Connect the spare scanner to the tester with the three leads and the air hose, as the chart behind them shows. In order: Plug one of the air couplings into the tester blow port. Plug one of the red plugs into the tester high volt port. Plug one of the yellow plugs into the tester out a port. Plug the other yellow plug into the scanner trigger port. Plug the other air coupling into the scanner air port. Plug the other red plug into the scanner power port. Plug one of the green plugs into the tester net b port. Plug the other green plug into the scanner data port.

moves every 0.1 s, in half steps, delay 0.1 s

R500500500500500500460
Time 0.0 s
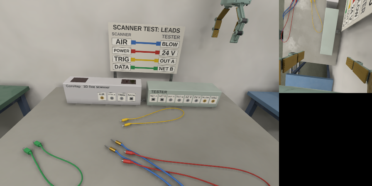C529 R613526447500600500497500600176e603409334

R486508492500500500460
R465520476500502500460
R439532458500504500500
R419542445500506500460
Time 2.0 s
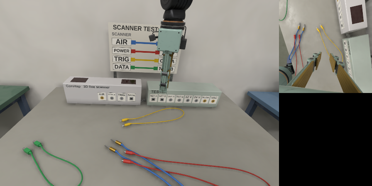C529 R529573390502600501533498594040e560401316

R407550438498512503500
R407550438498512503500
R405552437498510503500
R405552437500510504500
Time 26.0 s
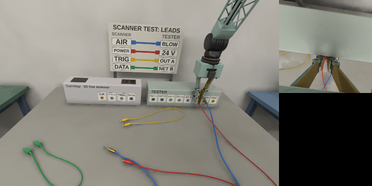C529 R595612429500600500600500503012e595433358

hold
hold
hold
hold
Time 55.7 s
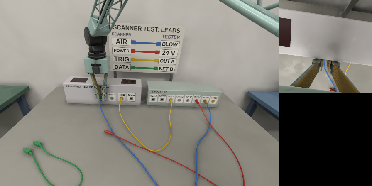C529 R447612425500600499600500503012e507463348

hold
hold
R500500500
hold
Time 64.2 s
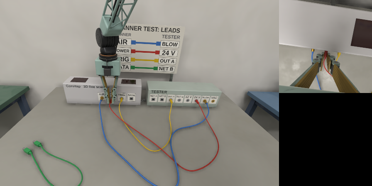C529 R463612420500600500600500503012e514451346

R499502509
R500502512
R500500512
R499498509
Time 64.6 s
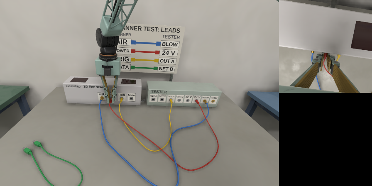C529 R462612422500600500600500503012e514453347

R498500511
R499500513
R498500515
R499500516
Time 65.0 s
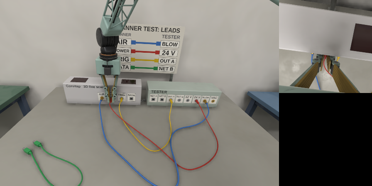C529 R462612423500600499600500503012e514454347

R498500518
R497500520
hold
hold
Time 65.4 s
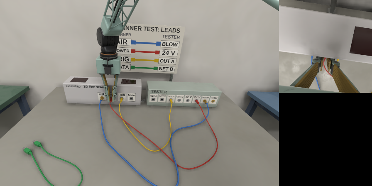C529 R462612424500600498600500503012e515455349

R498500508
R498500503
hold
R501500503
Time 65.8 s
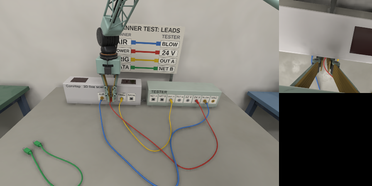C529 R462612424500600499600500503012e515455348

hold
hold
R500500500500500500500
hold
hold
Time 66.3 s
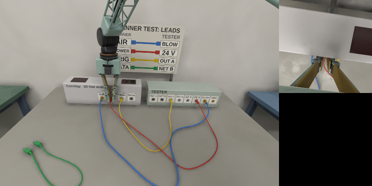C529 R462612424500600499600500503012e515454348

hold
R500500500500500500517
hold
hold
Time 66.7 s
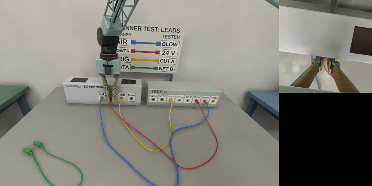C529 R462612424500600499600500503019e515454348

hold
R500494496
R501472487
R497452467502500501500
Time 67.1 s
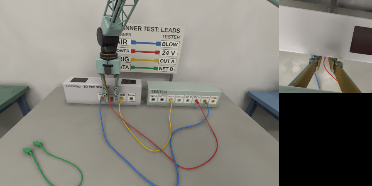C529 R462611424500600499600500503030e515454348

R485450437503496499500
R466464411501490498510
R438482406498480499500
R420492413497470498500
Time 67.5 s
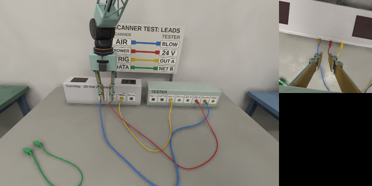C529 R457602409499600501600501508032e514442338

R410500417497462498500
R409500418498458499500
R410500417498456499500
R410502417497452501500
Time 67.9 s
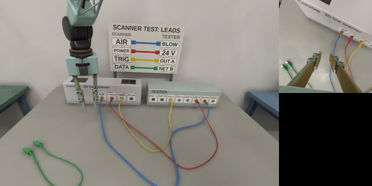C529 R439601391500600501593499536040e503441327

R410502417497452501500
R412500418499452502500
R409500418498454503500
R411502419498456503500
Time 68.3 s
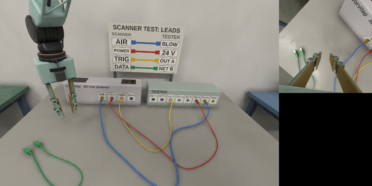C529 R417601371501600501572499570040e489443314

R412506418497460501500
R415514420497464501500
R426536433498472503500
R444556449498480503500
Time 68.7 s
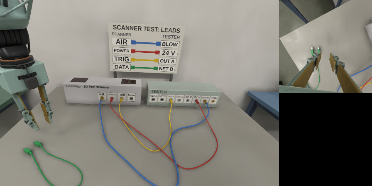C529 R400603356501600501552499585040e480447306

R470558472
R489542491500498504500
R500522500500500504500
hold
